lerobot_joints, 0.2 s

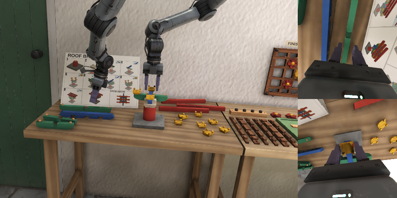R joints 57 7 -103 81 -67 -30 17, 340 14 159, 0 0 -100, -57 -82 0, 44. L joints 31 19 -50 51 -38 -56 -49, 517 247 72, 14 22 -97, 85 -53 0, 34. Torso joints 775. Base. Camera -670 707 508, 79 -53 -32, -54 -84 7
{"right_j1.pos": 56.6, "right_j2.pos": 6.7, "right_j3.pos": -102.8, "right_j4.pos": 80.8, "right_j5.pos": -67.3, "right_j6.pos": -30.2, "right_j7.pos": 16.7, "right_grip.pos": 46, "left_j1.pos": 31.2, "left_j2.pos": 18.6, "left_j3.pos": -49.6, "left_j4.pos": 50.6, "left_j5.pos": -38.0, "left_j6.pos": -56.0, "left_j7.pos": -48.6, "left_grip.pos": 37, "t1.pos": 774.8, "forward.pos": 0.0, "left.pos": 0.0, "turn_left.pos": 0.0}

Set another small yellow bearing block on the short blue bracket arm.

{"right_j1.pos": 56.7, "right_j2.pos": 6.7, "right_j3.pos": -102.8, "right_j4.pos": 80.8, "right_j5.pos": -67.3, "right_j6.pos": -30.2, "right_j7.pos": 16.7, "right_grip.pos": 56, "left_j1.pos": 31.2, "left_j2.pos": 18.6, "left_j3.pos": -49.6, "left_j4.pos": 50.6, "left_j5.pos": -38.0, "left_j6.pos": -56.0, "left_j7.pos": -48.6, "left_grip.pos": 37, "t1.pos": 774.8, "forward.pos": 0.0, "left.pos": 0.1, "turn_left.pos": 0.0}
